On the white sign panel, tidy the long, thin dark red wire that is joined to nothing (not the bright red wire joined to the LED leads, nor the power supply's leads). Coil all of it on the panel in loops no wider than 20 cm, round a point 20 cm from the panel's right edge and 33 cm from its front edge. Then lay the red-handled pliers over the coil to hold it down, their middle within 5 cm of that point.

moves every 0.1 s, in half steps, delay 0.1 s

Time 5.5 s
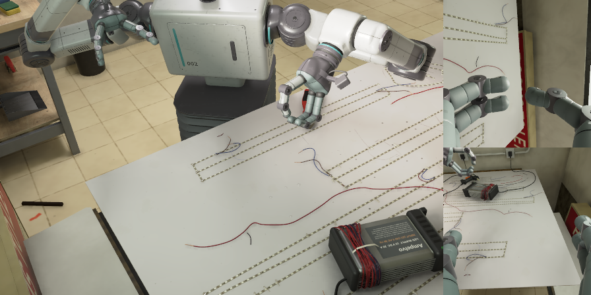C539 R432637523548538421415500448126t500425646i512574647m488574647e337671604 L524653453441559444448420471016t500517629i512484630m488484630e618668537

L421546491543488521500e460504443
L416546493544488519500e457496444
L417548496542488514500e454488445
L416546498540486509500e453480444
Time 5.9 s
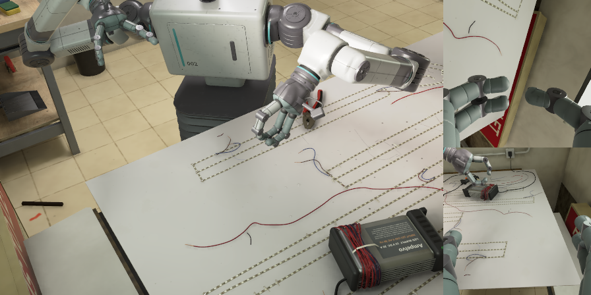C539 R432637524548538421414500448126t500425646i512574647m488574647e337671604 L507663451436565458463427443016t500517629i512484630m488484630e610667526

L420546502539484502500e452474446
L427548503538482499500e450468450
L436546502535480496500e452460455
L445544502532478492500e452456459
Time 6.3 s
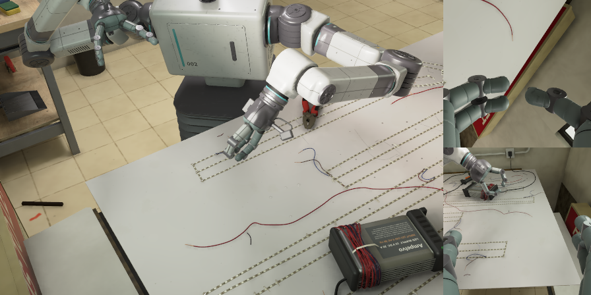C539 R432637524548537421414500448126t500425646i512574647m488574647e337671604 L493672451438572469471442424016t500517629i512484630m488484630e602662518

R500498504 L457542499526476490500e453454464
L466540494523474488500e453450468
L477536492519472487500e458450475
L487534490515472485500e461448480
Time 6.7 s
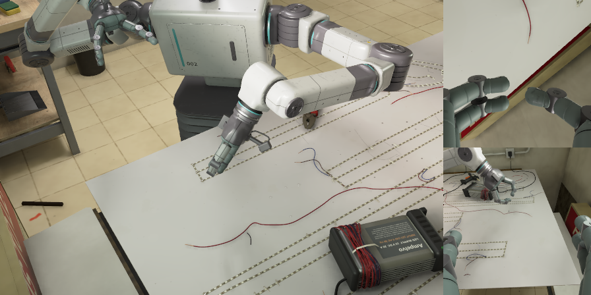C539 R432637524548537421415500448126t500425646i512574647m488574647e337671604 L483683450450583475483462409016t500517629i512484630m488484630e592650510

L498528484513472486500e464446487
L506522481509470484500e464448488
L514518478506470485500e465450491
L519512478504472486500e471454496
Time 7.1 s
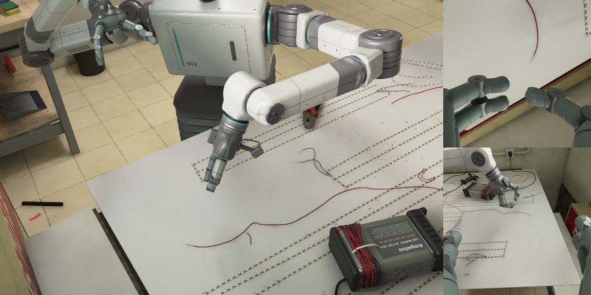C539 R432637524548537421415500448126t500425646i512574647m488574647e337671605 L483688446463589474498471404016t500517629i512484630m488484630e587641508

L524508476501472487500e473460497
L525504478500474489500e473464497
L525500478500478491500e477468498
L524496480499480493500e480468500
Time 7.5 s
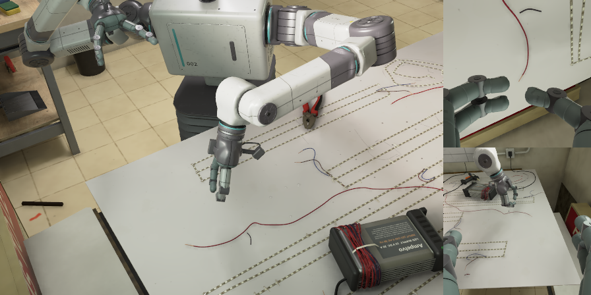C539 R432637524548537421415500448126t500425646i512574647m488574647e337671605 L488691441478592469515472405016t500517629i512484630m488484630e581631508

L523496482497482492500e482476501
L519494487496486494500e485482500
L517496490498490495500e487484501
L511494494499494497500
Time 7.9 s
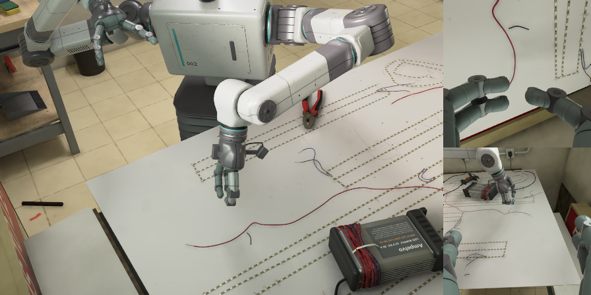C539 R432637524548537421415500448126t500425646i512574647m488574647e337671605 L492691437486593465525469408016t500517629i512484630m488484630e579626509

L505496498500496500500
hold
hold
hold
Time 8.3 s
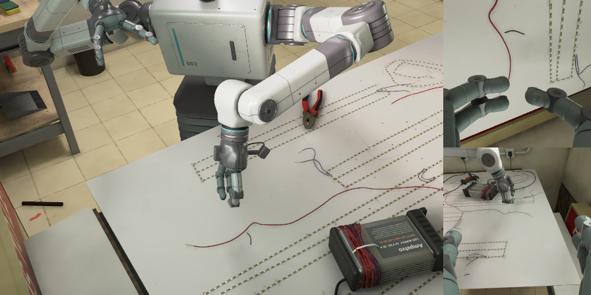C539 R432637524548537421415500448126t500425646i512574647m488574647e337671605 L493691436487593465527469409016t500517629i512484630m488484630e578625509

L500506500503498497500
L498518495511496496500
L494536489518494495500
L493548486522492494500
L490558483527490492500
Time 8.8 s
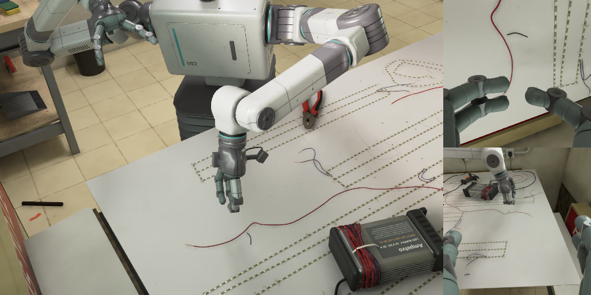C539 R432637524548537421415500448126t500425646i512574647m488574647e337671605 L493695435490595471529475408016t500517629i512484630m488484630e574627507

L491560481528490491500
L491560481528490491500
L492554483525490493500
L493546490518492495500
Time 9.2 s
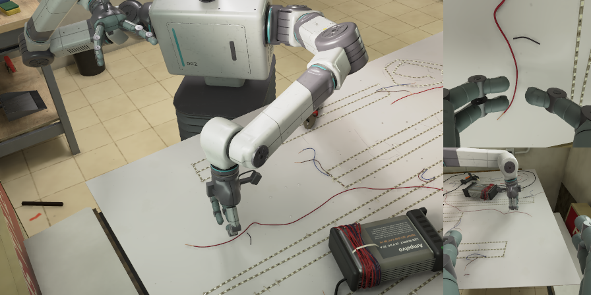C539 R432637524548537421414500448126t500425646i512574647m488574647e337671605 L490709430498600492535494407016t500517629i512484630m488484630e558638499

L498538495511496496500
L501530498505498498500
L502524501
L503512503
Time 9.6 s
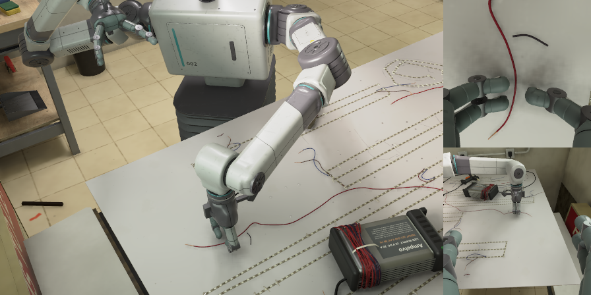C539 R432637524548537421415500448126t500425646i512574647m488574647e337671605 L490717429501600500538500407016t500517629i512484630m488484630e553643498

hold
Lm500500501
hold
Lt500500501
Lm500499501
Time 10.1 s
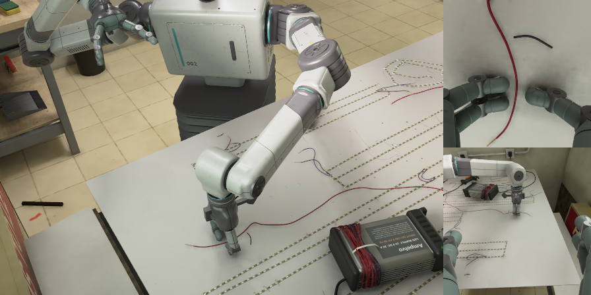C539 R431637524548537421415500448126t500425646i512574647m488574647e337671605 L490718429501600500538500407015t500517629i512484630m488484630e553643498

L502500501
hold
L502502501
Lt500501501
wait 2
Lt500496500i500504500m500505500
hold
Lt500496500i500504500
Lt500497500i500504500m500504500
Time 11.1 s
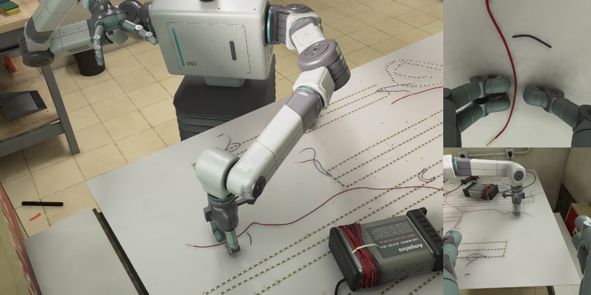C539 R431637524548537421415500448126t500425646i512574647m488574647e337671605 L490718429500600500538500407009t500513629i512487630m488488630e553643498

Lt500497501i500504501m500504501
Li500504501m500504501
Lt500497501i500504501m500504501
Lt500496500i500505500m500505500
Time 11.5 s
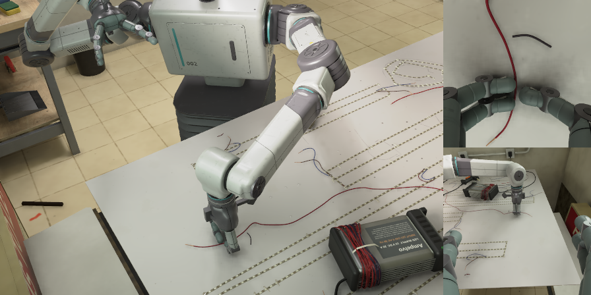C539 R432637524548537421415500448126t500425646i512574647m488574647e337671605 L490718429500600500538500407001t500510629i512492630m488492630e553643498

Lt500496500i500505500m500505500
Lt500496500i500505500m500505500
Lt500496500i500505500m500505500
Lt500496500
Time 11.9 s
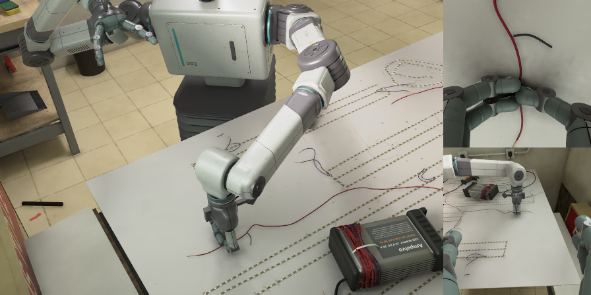C539 R431637524548537421415500448126t500425646i512574647m488574647e337671605 L490718429500600500538500407000t500507630i512495631m488496631e553643498

Lt500498499i500502499m500502499
Lt500496497i500503498m500503498
L503504503i500504498
hold
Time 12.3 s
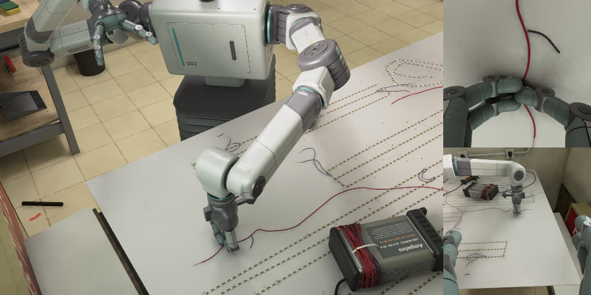C539 R431637524548537421415500448126t500425646i512574647m488574647e337671605 L490718429500600500538500407000t500506630i512497631m488497631e553643498

Lm500503498
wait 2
L503488503i500503498
L503474503497500501500
L503460503492500503500
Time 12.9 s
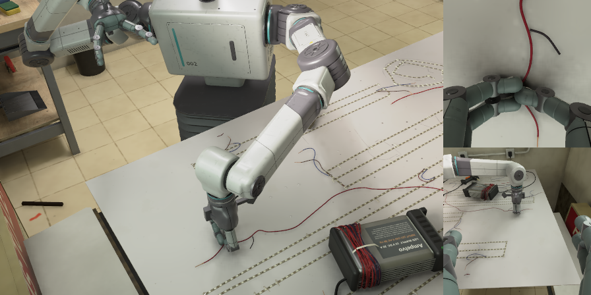C539 R431637524548537421415500448126t500425646i512574647m488574647e337671605 L490716429500600500538499407000t500506630i512497631m488497631e553642498

L503454503489500506500
L498448504484500506500
L497442503482500507500e524466510
L492432503476500509500e528458515
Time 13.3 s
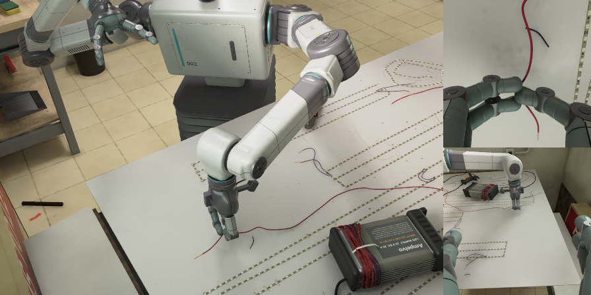C539 R432637524548537421415500448126t500425646i512574647m488574647e337671605 L489706429496599489538491408000t500506630i512497631m488497631e559635500

L490422502471500511500
L488412501468500514500
L487404501465500515500
L485400500464500517500
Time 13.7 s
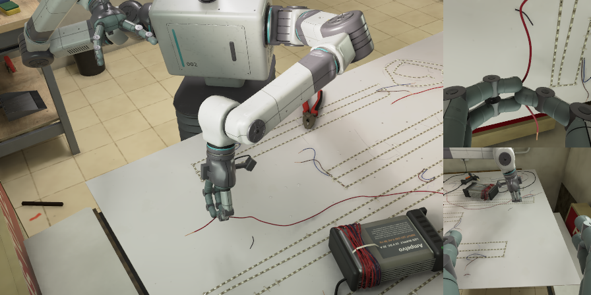C539 R432637524548537421415500448126t500425646i512574647m488574647e337671604 L486689429488594467539475412000t500506630i512497631m488497631e568626505

L482400501462500516500
L483400499464500517500e524462526
L479396497464500517500
L478394495467500516500
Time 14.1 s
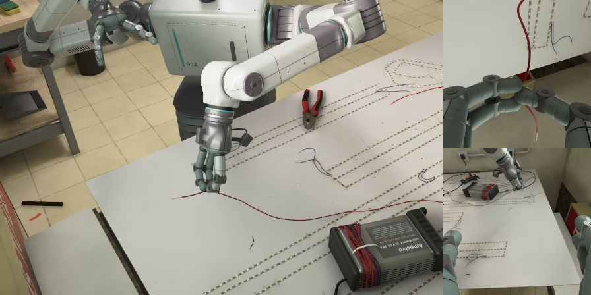C539 R432637524548537421415500448126t500425646i512574647m488574647e337671604 L482671428478582447543459419000t500506630i512497631m488497631e574620510

L476398494472502514500
L478400490477502512500
L477402488483500510500
L475398487488500508500e472478503
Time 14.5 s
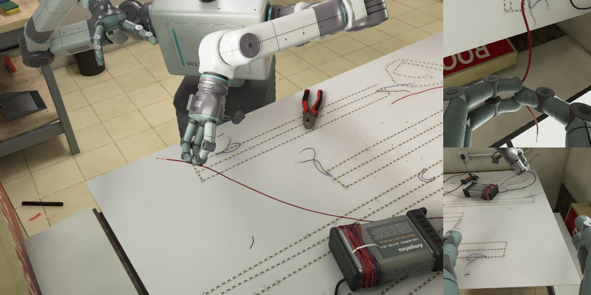C539 R432637524548537421415500448126t500425646i512574647m488574647e337671605 L477648425470567432547448428000t500506630i512497631m488497631e574613514

L476396485494502504500e461476500
L476388485497502503500e452476499
L478388486e444480497
L478386486499502502500e436482496
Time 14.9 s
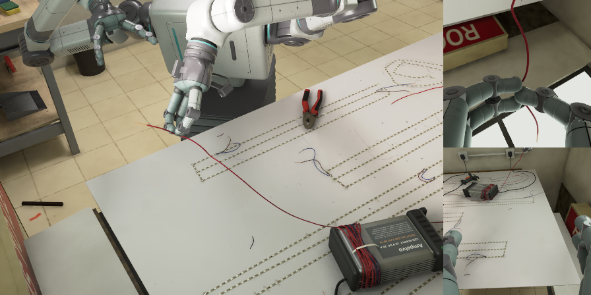C539 R432637524548537421415500448126t500425646i512574647m488574647e337671605 L471626422468565431548448429000t500506630i512497631m488497631e566607515

L476384485e429484497
L477382488497504501500e421480500
L477390492
L478398495498504499500
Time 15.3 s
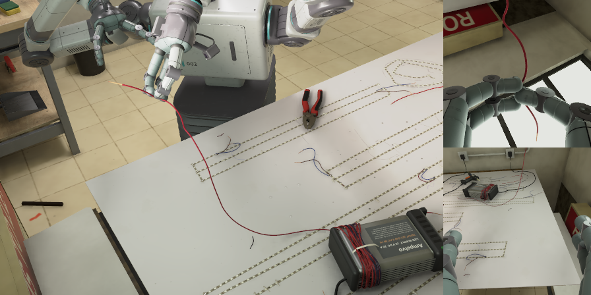C539 R432637524548537421415500448126t500425646i512574647m488574647e337671604 L466603418466564431546448428000t500506630i512497631m488497631e551603515

L477408498498504499500
L477428503497504501500
L478440510497504501500
L479462517498504499500
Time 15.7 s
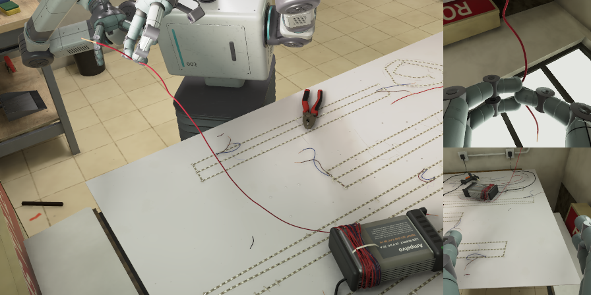C539 R431637524548537421414500448126t500425646i512574647m488574647e337671604 L461589418464564432544447427000t500506630i512497631m488497631e538601517

L481480522498506499500
L488492517
hold
L503500503
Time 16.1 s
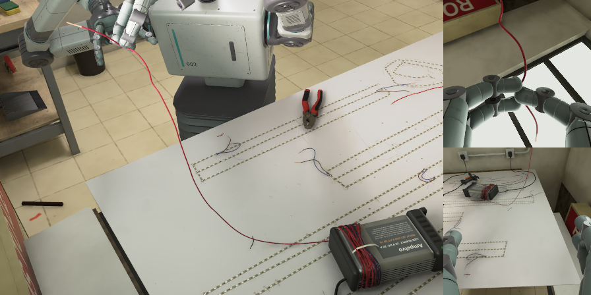C539 R431637524548537421415500448126t500425646i512574647m488574647e337671604 L457585421463564433541446426000t500506630i512497631m488497631e531601519

L503500503
L502500505
L495510517497506497500
L486528531493514490500
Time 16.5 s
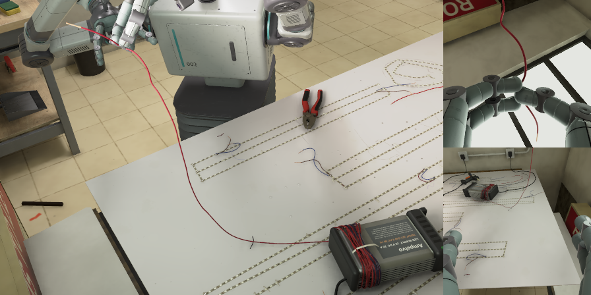C539 R431637524548537421415500448126t500425646i512574647m488574647e337671604 L457585422463564433541446426000t500506630i512497631m488497631e531601519

L483546543491522485500
L483560549489526480500
L486566553488528477500
L487570553486530476500
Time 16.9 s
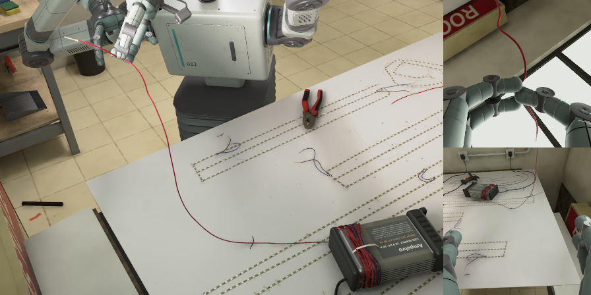C539 R432637524548537421415500448126t500425646i512574647m488574647e337671604 L452598431460564434519436426000t500506630i512497631m488497631e547600517

L492568553486530476500
L494568552484532476500
L498562554484530476500
L502560555484530476500e539506500
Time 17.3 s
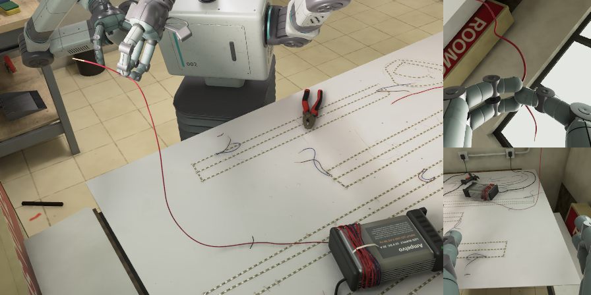C539 R431637524548537421415500448126t500425646i512574647m488574647e337671604 L450612442457564436493427432000t500506630i512497631m488497631e557602516

L509552559484530476500
L515544559484528478500
L523544556484528478500
L527542553483528475500
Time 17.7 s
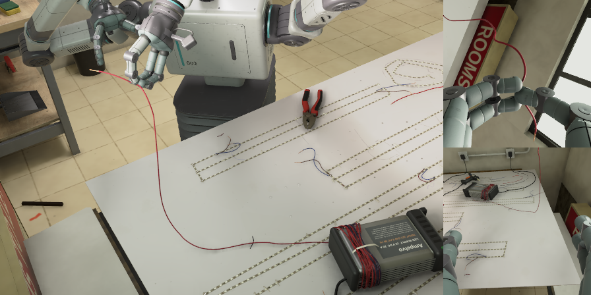C539 R431637524548537421415500448126t500425646i512574647m488574647e337671605 L452622453455563437467423445000t500506630i512497631m488497631e567603518

L531536549483526475500
L535534548483526475500
L542534545483524475500
L546532540482524472500
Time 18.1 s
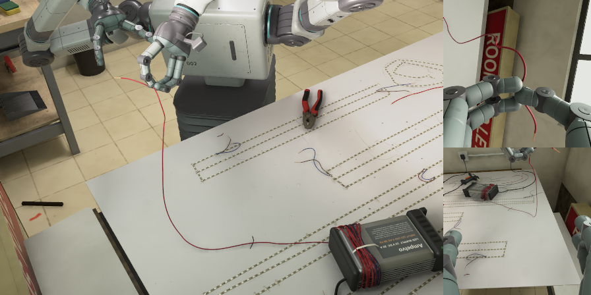C539 R431637524548537421415500448126t500425646i512574647m488574647e337671605 L458629462454563438448424461000t500506630i512497631m488497631e574604520

L548532534482524472500e541510516
L549530528482524472500
L549530524482524472500e541526505
L549528517482522472500e538536497
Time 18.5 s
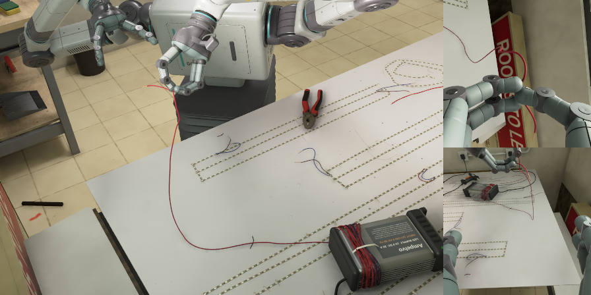C539 R432637524548537421415500448126t500425646i512574647m488574647e337671605 L468637468456564437426434485000t500506630i512497631m488497631e586608523

L549530513482520470500e539530502
L549530508482520470500
L548530501482520470500
L547532497481520468500
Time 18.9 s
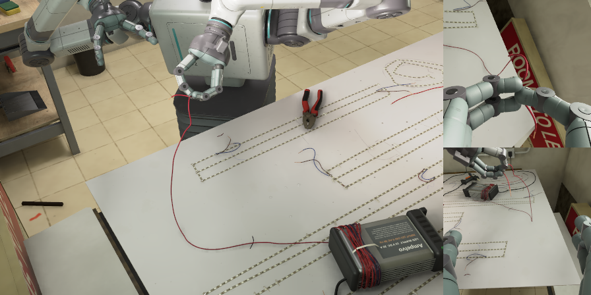C539 R432637524548537421415500448126t500425646i512574647m488574647e337671605 L478644470460564435414450504000t500506630i512497631m488497631e594614525

L545530492483520469500
L543530486483520469500
L542532479486520468500
L536530477488520468500
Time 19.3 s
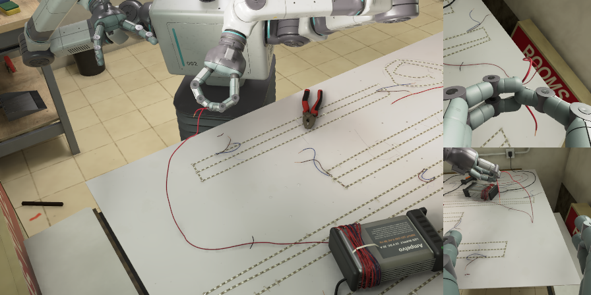C539 R432637524548537421415500448126t500425646i512574647m488574647e337671605 L487651467465565432406472522000t500506630i512497631m488497631e599618527

L535530474490520467500
L533530471491522466500
L530528467496522465500e498504495
L529530465497522466500
